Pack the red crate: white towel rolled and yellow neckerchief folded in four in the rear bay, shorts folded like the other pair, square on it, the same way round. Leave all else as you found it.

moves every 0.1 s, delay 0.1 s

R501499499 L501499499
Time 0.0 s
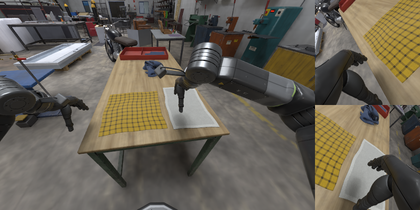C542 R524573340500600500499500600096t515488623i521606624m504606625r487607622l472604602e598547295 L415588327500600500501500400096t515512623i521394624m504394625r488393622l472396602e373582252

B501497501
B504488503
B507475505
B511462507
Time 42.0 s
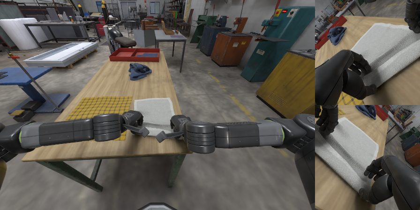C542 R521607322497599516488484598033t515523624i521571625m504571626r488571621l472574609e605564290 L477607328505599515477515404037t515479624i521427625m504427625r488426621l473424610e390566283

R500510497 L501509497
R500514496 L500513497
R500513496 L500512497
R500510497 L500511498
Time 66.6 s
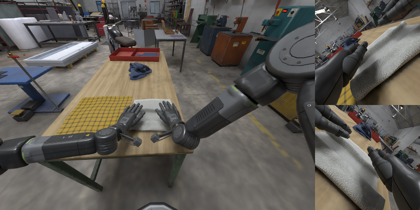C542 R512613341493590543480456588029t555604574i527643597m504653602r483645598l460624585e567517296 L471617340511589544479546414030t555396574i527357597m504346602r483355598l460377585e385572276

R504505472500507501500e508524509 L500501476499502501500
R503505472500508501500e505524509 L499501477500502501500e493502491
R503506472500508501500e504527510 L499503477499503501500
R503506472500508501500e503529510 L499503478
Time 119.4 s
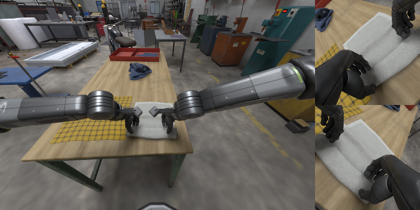C542 R511603325494599486477512597034t515522624i521571625m504571625r487572621l473574609e589516289 L473603325507599487478489403035t515478624i521428625m503428625r488428622l473426609e389544282

R500501485514500500500 L500501485514500500500
R500501485514500500500 L500501485514500500500
R500501486514500501500 L500501486513500500500
R500500491509500501500 L501500491508500500500
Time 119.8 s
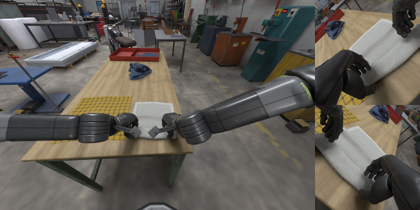C542 R512604320494599508477490597034t515522624i521571625m504571625r487572621l473574609e589517290 L473604320506599509478510403035t515478624i521428625m503428625r488428622l473426609e386547279

hold
L501499500501500500500
hold
hold
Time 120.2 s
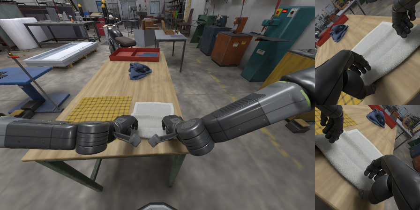C542 R511604319493599514477485596034t515522624i521571625m504571625r487572621l473574609e589519291 L473604319507599515478516404035t515478624i521428625m503428625r488428622l473426609e386548279

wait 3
L500498499
hold
hold
L501499499
hold
hold
R500502502t500501500r500499500 L500502503t500499500r500503500l500503500
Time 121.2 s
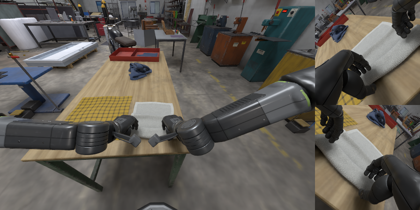C542 R511604319493599514477485596034t515522624i521571625m504571625r487572621l473574609e589519291 L473604319507599515478516404035t515478624i521428625m503428625r488428622l473426609e386548279

R500506504 L500506507t500491499i500504500m501502500
R500508505 L500508510t500498500i500502500r500502500l500501500
R501508505 L500508510t500494499i500504499l500501500
R501508503 L501507506t500502500i500501500m500501500l500500499
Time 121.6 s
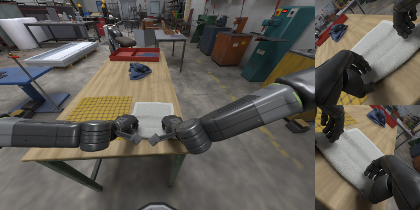C542 R511606320493599514477485596033t515523624i521571625m504571625r487571621l473574609e588521292 L473607322506599514478515404028t515474624i521431625m504430625r488430622l473428609e386550280

R500509500 L501508501l500500499
R500509498 L501508499t500503501i500499501l500499500
R500508499 L500508499l500500501
R501508499 L500509500e501502501
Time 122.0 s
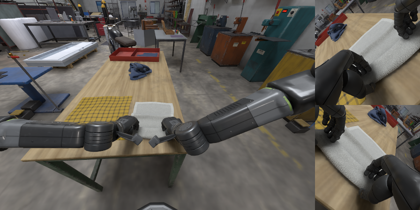C542 R511610321493599514477485596033t515523624i521571625m504571625r487571621l473574609e588524294 L473610323507599514478516404029t515475624i521432625m504431625r488430622l472428609e386552280

R501508499 L500508499
R500505499 L501505499
hold
Lm500500501
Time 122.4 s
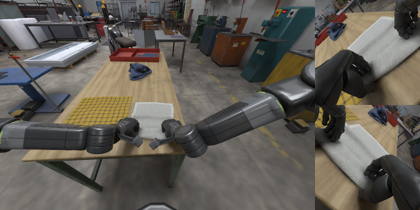C542 R511613321493599514477485596033t515523624i521571625m504571625r487571621l473574609e587527295 L473613323507599515478516404030t515475625i521431626m504431625r488431622l472429610e387553281

Li500500499
hold
Rt500501500 Lt500498500i500501500m500501501r500501500l500501500
Rt500505500i500496500m500496500r500496500l500496500 Lt500494499i500503500m500505500r500505500l500505500
Lt500494500i500504500
R501500499t500505500i500496500m500496500r500495500l500496500 Lt500495500i500505500m500506500r500505500l500506500
Rt500505500i500496500m500496500r500495500l500495500 Lt500497500m500505500r500505500l500506500
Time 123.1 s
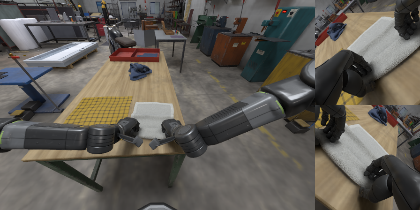C542 R511613322493599514477484596028t515526624i521569625m504569625r487569621l473571609e587527295 L473613324507599515478516404022t515471624i521433625m504434625r488434622l472433610e387554281

Ri500495500m500496500l500495500 Lt500496500i500505500m500505500r500505500l500506500
Rt499504500i500495500m500496500r500495500l500495500 L500501498t500496500i500505500m500506500r500505500l500506500
Rt499505500i500494500m500495500r500495500l500494500 Lt500495500i500505500m500506500r500505500l500506500
Rt499505500i500494500m500495500r500495500l500494500 Lt499495500i500506500m500506500r500506500l500506500
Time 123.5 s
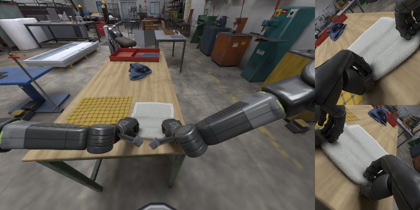C542 R511613322493599514477484596020t516531625i521566626m504566625r487564622l472565609e587527295 L473613324507599515478516404014t516467625i521438626m504439626r487440622l472440610e387553281

Rt500505500i500493500m500495500r500495500l500494500 Lt499494499i500507499m500504499r500506500l501506500
Rt500505500i500492499m500495500r500495500l500494500 Lt499493499i500508499m500501499r500506500l501506499
Rt500506500i500491499m500494500r500494500l500494500 Li500508499r500506499l500505499
Rt499507499m500494499r500494500l500494500 Li500505498m500503499r500503499l500499500
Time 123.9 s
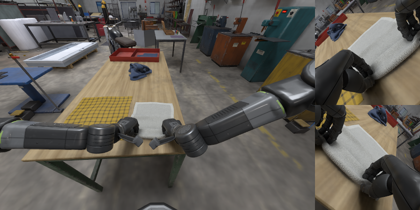C542 R511613322493599515477484596012t516535625i521562627m504562626r487559622l472558610e587527295 L473613324507599515478517404008t516464625i521442626m504442626r487446622l472447610e387553281

Ri499495499m500497499r500495499l500495500 Lt501479491i499514494m500508497r500502499l500498500
Rt501523491i499486495m501492497r500495499l501499500 Lt504464482i498522490m500513495r500502500l500499500
Rt504538481i498477490m501488495 Lt505459476i498526488m501515494
Rt506544474i498472487m501486494 Lm501514494
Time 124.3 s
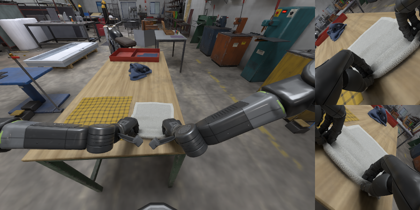C542 R511613322493599515477484596008t515536626i521559627m504560626r487553622l472551610e587527295 L473613324507599515478516404003t516460624i522443626m504442625r487449622l472448609e387553281

Ri497473487
hold
Rm500487494
Rl500499500
Ri497472487
Rt505541475 L499502498
Rm501487494r501498500
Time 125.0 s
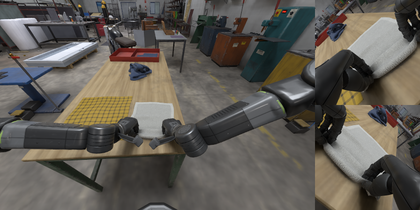C542 R511613322493599515477484596002t516541624i522558627m503558626r487551622l473551610e587527295 L473613324507599515478516404002t516460624i520443626m503443626r487450622l472449609e387553281

R501501499t505542475
hold
Rm502487494r500498499 L499501498
hold
hold
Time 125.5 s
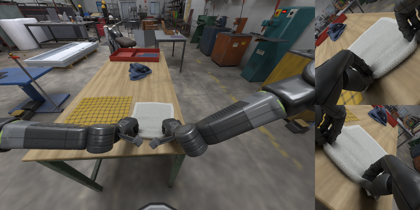C542 R511612322493599514477484596002t516541624i522558627m504558626r488551622l473551610e587526295 L473613324507599515478516404002t516460624i520443626m503443626r487450622l472449609e387553281

R501499500495500499500 L499499499495500500500
R501496501490500499500 L499496499490500500500
R501493502488500500500e502485492 L500494499488500500500
R501492502488500500500e501484492 L501492498488500500500t506459475i499527487m502514493r500502500l500502500
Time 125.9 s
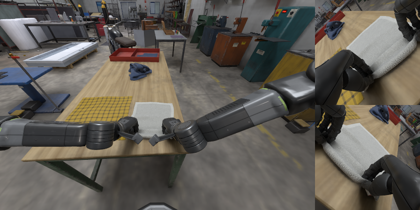C542 R511612322494599508477490597002t517541624i522558627m505558626r487551622l473551610e588524294 L473612323507599509478510403002t516460624i520443626m503444626r487450622l472449609e387552281

R501491502488500500500 L501492498488500500500
R501491502488500500500e504494495 L500491499488500501500
R501492504487500500500m500487494e507502498 L500492503487500501500
R501493507485500500500e504506501 L501492507485500500500
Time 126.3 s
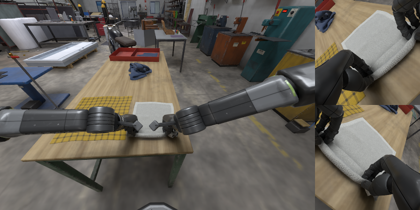C542 R512609322494599492477507597002t517541624i522558627m505557626r487550622l473551610e588519291 L473609322507599492478494403002t516460624i521443626m503444625r487452622l472451609e388547281

R500494509484500500500e500503502 L501493509484500500500
R500494509484500500500 L500493509484500500500
R500494508485500500500 L500494508485500500500
R500494508485500500500 L500494508485500500500
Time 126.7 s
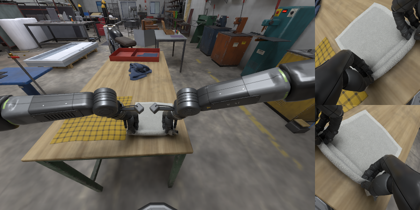C542 R511606325494595471477527593002t517541625i522558627m505557625r487550622l473551610e589521292 L473607325506595471478473406002t516460624i521444626m504445625r487452622l472451609e391545284

R501497509484500500500 L500497510485500500500
R500499511484500500500i497472487 L501500512485500500500
R500502513485500500500 L501502513485500500500m501513494
R500502513486499500500t505543474r500499500 L500502512485500500500
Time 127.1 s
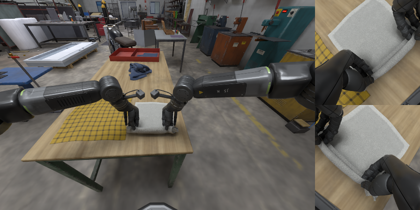C542 R511605328494588453477544587002t517540625i522557627m505557625r487549622l473551610e587527295 L473605328507588454478456413001t516461624i521444626m504445625r487452622l472451609e397545288

R501502512485499500500m500487494l500499500 L500501512485499500500
R501502512485500500500 L500502512486500500500i498526488m502513494
R500504511487500500500 L500504512487500500500r500501500e522506513
R500506511489500500500 L500506511489500500500
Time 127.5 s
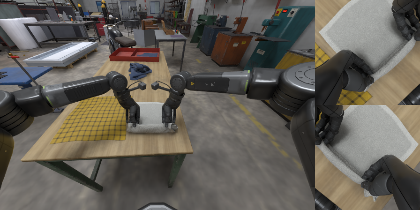C542 R511605333494575434477563574001t516540625i521557627m505556625r487549622l473550610e582534300 L473606333507575434478437425001t516461625i521444626m503446625r487452622l472451609e404548294

R500508511490500499500 L500507511490500501500t505457474i497526487
R501508510491500499500 L500508510491500500500m501513494
R500506506495500500500 L500506507t505456474
R500504504500500500500 L500504504500500500500
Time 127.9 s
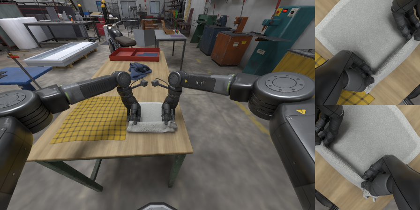C542 R511608337494564423477574563001t516540625i521557627m505556625r487549622l473550610e574542303 L473608337507564424478427436001t516461625i521445626m503446625r487453622l472451609e413551298

R500503502503500500500 L500502502503500501500
R501503501503500500500 L500503501503500500500
R501502501 L500502501502500500500i498527487
hold
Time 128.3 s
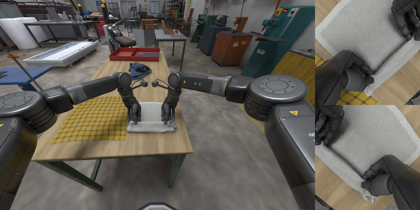C542 R511610339494565424477573564001t516540625i521557627m505556625r487549622l473550610e573543303 L473610339507565425478427435000t516461625i521445626m503447625r487453622l472451609e414552298

Rt505544474
Lm502513494
hold
R501499499503500500500r500499500 L501498499503500500500t505455474
R501499499509500500500e508489496 L501498499508500500500
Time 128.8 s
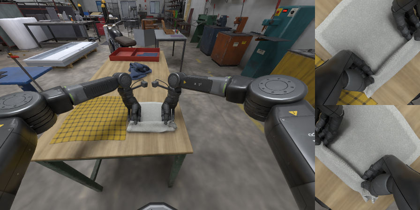C542 R511610339494565425477573565001t516540625i521557627m505556625r487549622l473550610e573543303 L473610339507566425478428434000t516462625i521446626m502447625r487453622l472451609e413552298

R501498499514500500500 L500498499513500500500
R500497499515500500500 L499498499515500500500
R500499499515500500500 L500499500515500500500t505455474i498528487
R501499500515500500500i497471486 L500499500515500500500
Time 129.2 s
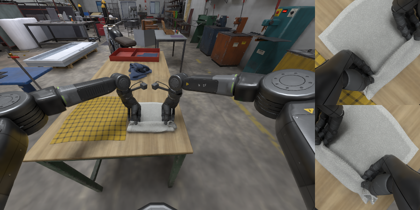C542 R511611340494576436477562575001t516541625i521557627m505556626r487548622l473550610e578538302 L473611340507576436478439424000t516461625i521445627m502447626r487453622l472451609e408550296

R501499500512500500500 L500499500512500500500m503513493
R500499500506500500500i497471486 Lt505455473i498529486m503514493e495495497
R500499500
hold
